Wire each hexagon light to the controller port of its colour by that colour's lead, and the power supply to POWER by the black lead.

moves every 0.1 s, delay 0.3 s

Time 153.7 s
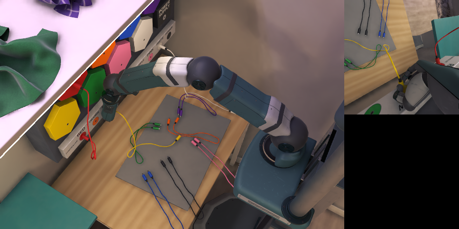C556 R441798455485573567473562427000t520536605i519557607m507545563e524696417

Rt501499500i500501500
Rt501497501i500503500
Rt500495501i499504500
Rt498491501i498509499m500499505
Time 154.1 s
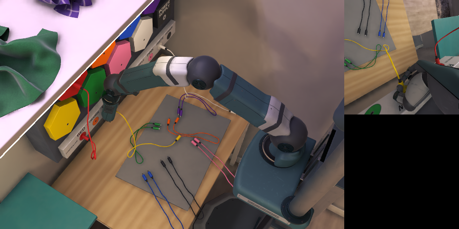C556 R441798454485573567473562427001t520535606i519557608m507545563e525696417

Rt497493501i498508500m500499506
Rt498497500i499505500m500500507
Rm500500506
Rt499501499i500499500m500500505
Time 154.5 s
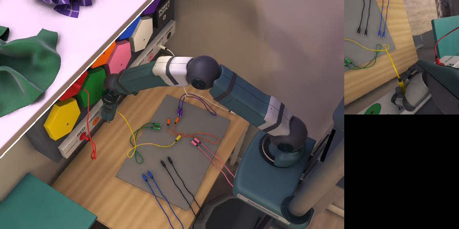C556 R441798455485573567473562427008t520530607i519562608m507545564e525696417

R501499499t499499500i500501500
R501497498m500500502
R501495495t499495500i499506500
R502490491i499505500
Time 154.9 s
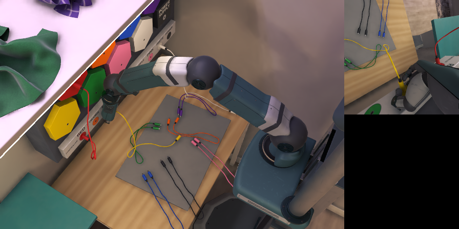C556 R441798455485573567473562427013t518527606i518567607m507544573e525696417

R504487487t499495500i499505500
R513491485500498500500t498490504i498510504
R523496484501496500500
R536499478500496500500t499493504
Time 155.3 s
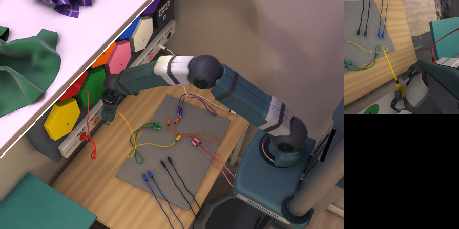C556 R441795452485573567473562426021t517522606i517572608m506544574e526694415

R548500472500497500500i500502501
R555500468500497500500
R556500467500497499500
R557503469499499500500
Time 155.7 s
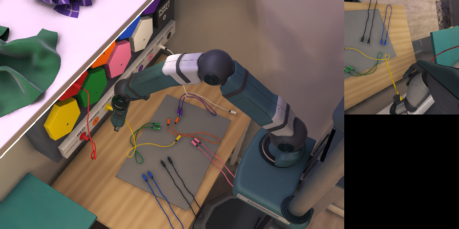C556 R453794443481572567476562426034t515513611i515581611m506544574e532684411

R556508474498503501500
R550517486496512503500
R542526500495521505500
R529532514493528506500
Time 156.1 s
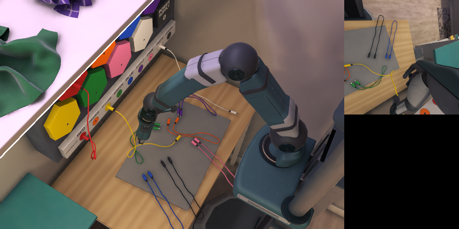C556 R478795430479572566477562425035t515512611i515581612m506544574e545671405

R519535522493531508500
R515536526492533509500
R514535527492533509500t501505495i501494496
R514535528492533510500t502512495i502488496
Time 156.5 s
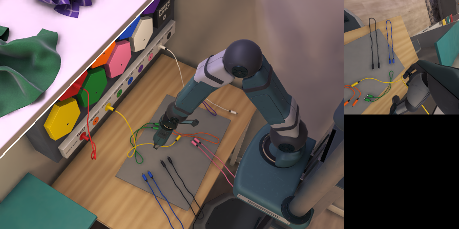C556 R494806432494576564448553433035t515512611i515581612m506544574e547669407

R514536528492532511500
R514535527492532511500t501510499
R515535527492532512500t501507500i501495500
R515536528493532513500t500501500i500498499
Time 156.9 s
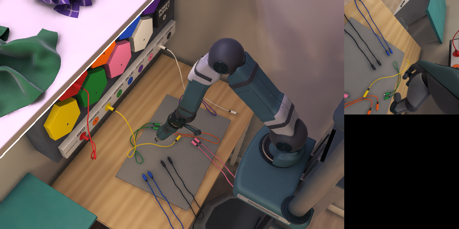C556 R501822443513584553415536462024t517519607i517573608m506544574e539679418

R515536528492532513500t500501498i501492497m500500498
R515536528492531513500t500500499i500497500m500500501
R515536527493530514500t500502500m500500501
R513538523494526513500t500504499i500497499m499500500
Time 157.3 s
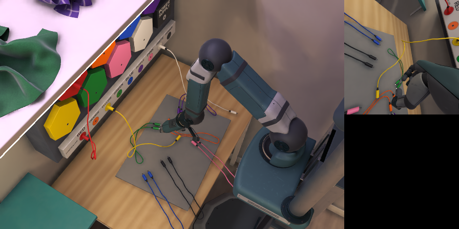C556 R507838453518592534402518504014t517527607i517567607m506544574e534693431

R511540519495520510500t501511496i502489495m500500497
R507536511498511506500t500501500i500501500m500500501
R503529504i499504502m500500501
R501516501m500500502
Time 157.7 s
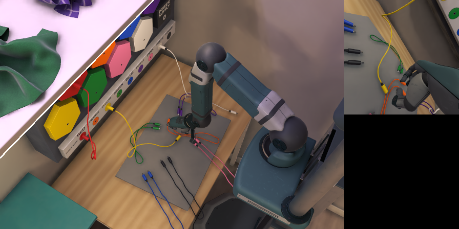C556 R512854463511598517410502543009t517529605i518563607m506544574e533711445

R500505500500500500500
Rt500499501
hold
R499501499
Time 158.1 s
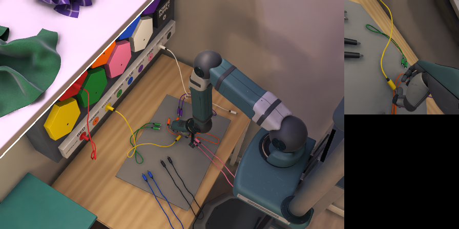C556 R513864465508598515413500549009t517530606i518564607m506544574e532724450

R496506495500498500500
R493512492500497500500
R494515493500497500500
R497515497
R499513499
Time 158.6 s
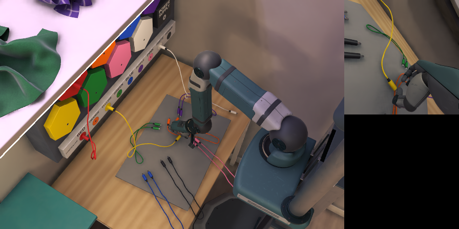C556 R513865464508598515412500548010t517529607i518565608m506544574e531725449

R499509500
R500505500
hold
hold
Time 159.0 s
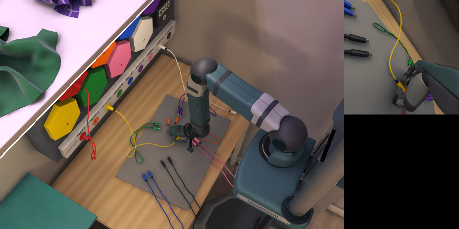C556 R511871462508598516411500546010t517529607i518565608m506544574e530731448

Rt500505500i500496501
hold
Ri500496501
Ri500495500
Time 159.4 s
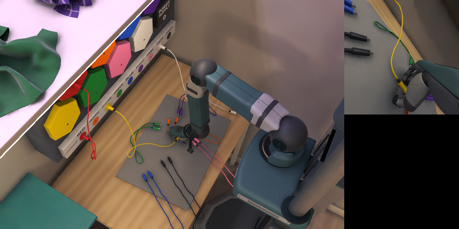C556 R511873462508598516411500546010t517529607i518565607m506544574e530732448

Rt500501500
Rt500498500i500499500
Rt500499498i500499499m500500499
Rm500500497
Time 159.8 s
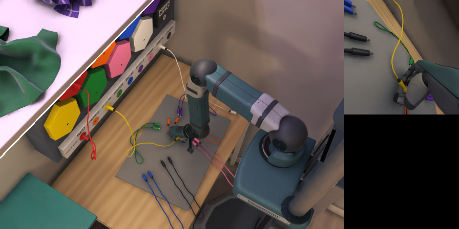C556 R511873462508598516411499546003t517534607i518561608m506544574e530732448

Rt500502499i500498499
Ri500498500m500500497
Rm500500497
Rt501501500
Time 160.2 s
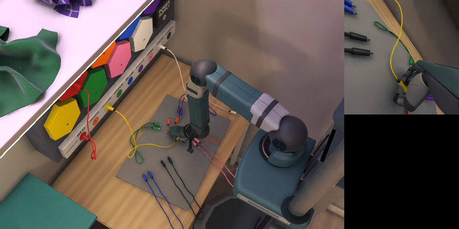C556 R511873462508598516411500546004t517532606i518559607m506544574e530732448

Rm500500498
R500500500502497499500i500498500
R500500500507490497500
R500500499513483495500t500502499
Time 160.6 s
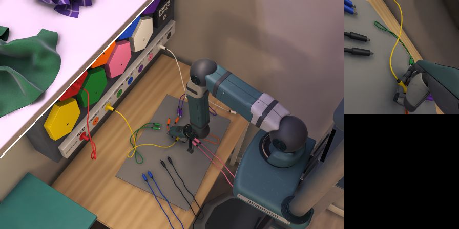C556 R511873462508598516411500546002t517533606i518559607m506544569e530732448

R500500499519477494500
R500500499522476494500
R500500499519480496500
R500500499513487498500
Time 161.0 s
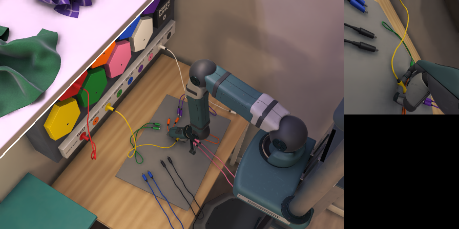C556 R511873463509597523407499537002t518533606i518558607m507544568e529733448

R500501500506494499500
hold
R500500500
hold
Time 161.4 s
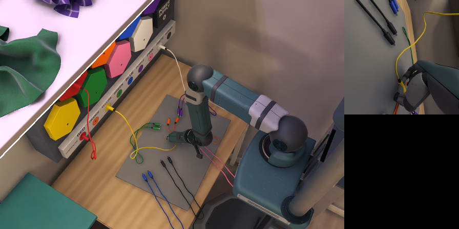C556 R511872463503586552400500507002t518534606i518558608m507544568e527738446

R500498500t500505498i501494497
R501492500t501512494i503488493
R502482499t502518490i504483489m500501498
R503469498t502519489i502483489m500500497
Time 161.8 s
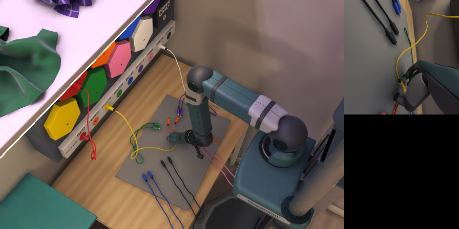C556 R511872463502584554400500504002t518534606i518558608m507544568e527738446

R503458495500499500500t502515492i499486491m500500497
R500452489501496499500t503511496i501489494m500500497
R494451480501492496500t504512494i502487492
R485452469501486493500t504514493i502485491m500501498
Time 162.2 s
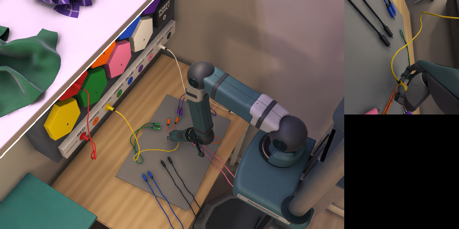C556 R511864463502584554400500504000t516536605i520557607m507544567e527730445

R479453462501482492500t504516491i502484489
R476453459502481492500t503518489i504482488
R476453458502480492500
R475453457502480492500
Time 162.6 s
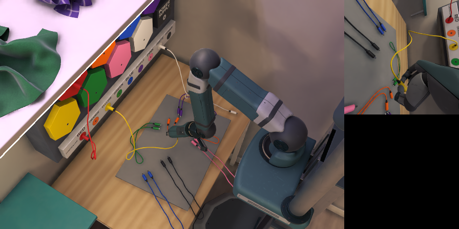C556 R509843454500583555401506492000t517535606i519557608m507544564e528708437

R475453457502480492500
R475453457503480492500
R475453456503480492500
R475453456503480492500
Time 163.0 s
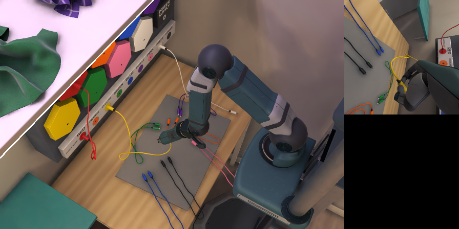C556 R500825439494582557407516467000t517536606i519557608m507545563e533685417

R474453456503480493500
R474453456503481493500
R474452455503481493500
R475452455504481493500
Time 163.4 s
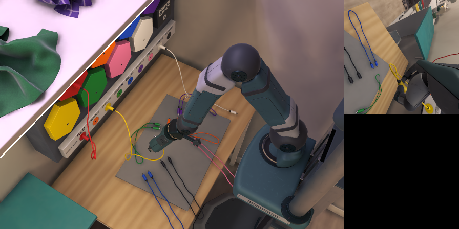C556 R488803419485580558425530440000t517536605i519557608m507545563e548668402

R473453457504482494500
R470454460504484494500
R464459469503487494500
R454468484503492496500
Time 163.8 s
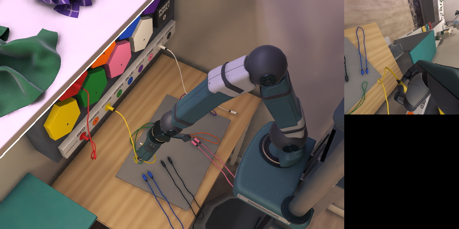C556 R478782401477579558448540424000t517536605i519557608m507545563e560661393

R448480501502497497500
R447492515501502499500
R450500524500505500500
R452502528500505501500
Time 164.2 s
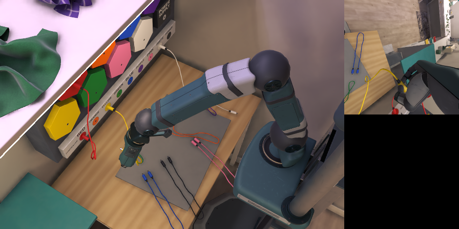C556 R462765389472578557467548419000t517536605i519557608m507545563e558662390

R452503529500505501500
R452504529500505501500
R456504527500504501500
R465503523500503501500
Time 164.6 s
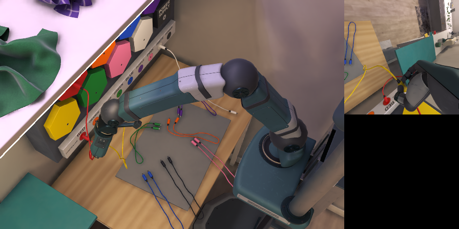C556 R441763397477578559464549421000t517536605i519557608m507545563e541672392

R477502515500502501500
R489501507
Rt503518490i504483489
R500499501t502514493i503486492m500500499
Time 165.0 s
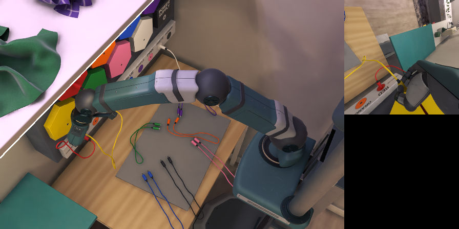C556 R422765408481578560459549423000t517536605i519557608m507545563e527687396

R501499501t501510496i502490495m500501498
Rt501509496i502491495m500500499
hold
hold
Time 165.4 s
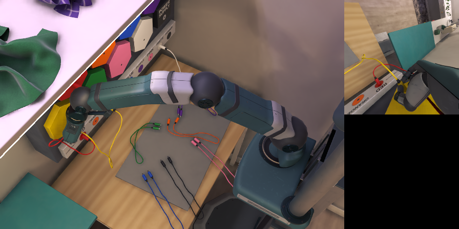C556 R420765409481578560458549424000t517536606i518557608m507545563e525690397

hold
R499500501500501501500
R497499502499502501500
R497499502
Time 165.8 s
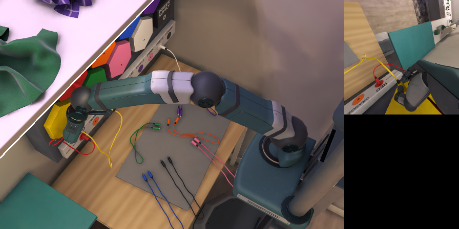C556 R420765410480577560458549424001t517535606i519557608m507545562e525689397

R498500501
R498500501
R498500502
R498500502
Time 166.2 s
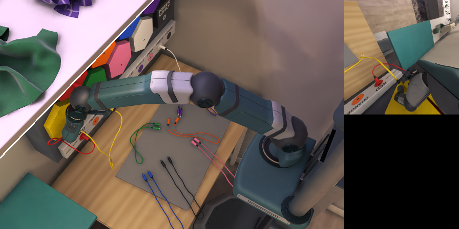C556 R419765410481578560456548424001t517535606i519557608m507545562e525690397

R498499502
R497500501t502511495i502489494m500500501
R497501500500500501500t502513493i502487492
R497500500t502515492i501485491
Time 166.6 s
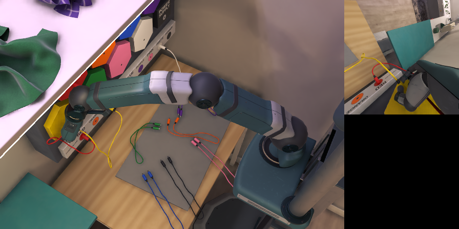C556 R418765411481578560456548424001t517535606i519557608m507545562e524691397

R498499501t502517491i500484490
R497498501t502519489i502483488
R497497500i503482487
R496495499t502519488
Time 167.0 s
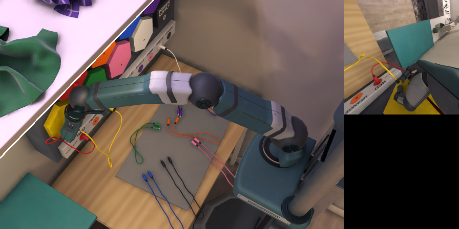C556 R418765411480577560456548424000t518535606i520556608m507545563e524691397

R496495499
R497496500
hold
R498496501
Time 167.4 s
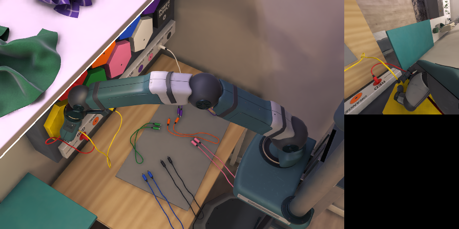C556 R417764411481577560456548424000t518536606i519557608m507545563e524692397

hold
hold
hold
R497496501501499499500
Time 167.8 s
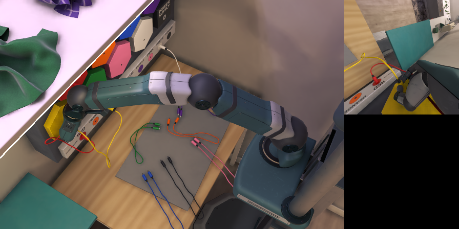C556 R417764410481578560456548424001t518535606i519557608m507545563e523692397

R497496501501497498500
R496496502501497498500
R495496503501498499500
R493496504
R492497504
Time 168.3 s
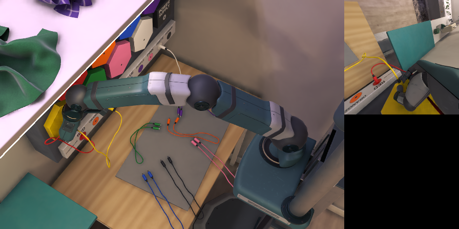C556 R417764410481577560459550424001t519535606i519557608m507545563e523693397

R493497504
hold
hold
R494497503500500500500
